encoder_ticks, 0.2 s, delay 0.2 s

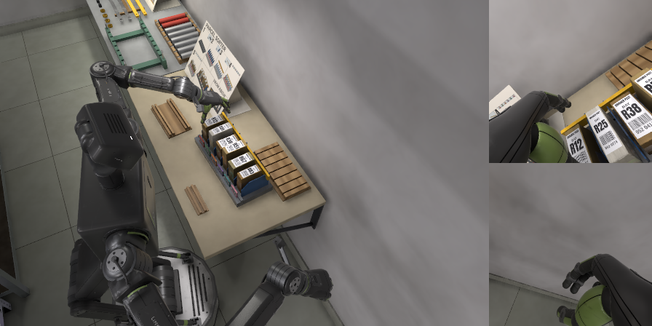R joints 109 68 -105 107 -108 61 -136, 520 -322 263, 2 1 -100, 100 1 2, 26, tips 15 26 125, 24 67 125, 6 67 125, -10 40 66, -22 39 59. L joints 88 107 -92 130 57 -58 51, 359 454 206, 6 2 -100, -95 -31 -6, 96, tips 15 12 123, 24 -106 124, 6 -107 126, -10 -40 66, -21 -39 59. Torso joints 433. Base. Camera 249 -611 1326, 13 58 -81, 98 -20 1
3290,2824,851,3271,824,2742,503,26,15,26,125,24,67,125,6,67,125,-10,40,66,-22,39,59,3052,3263,997,3530,2697,1387,2632,96,15,12,123,24,-106,124,6,-107,126,-10,-40,66,-21,-39,59,433,0,0,2048

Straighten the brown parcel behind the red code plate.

3289,2824,851,3271,821,2740,505,26,15,26,124,24,68,125,6,67,125,-10,40,66,-21,39,59,3047,3303,965,3485,2716,1454,2554,96,15,12,123,24,-106,124,6,-107,126,-10,-40,66,-21,-38,59,434,0,0,2048
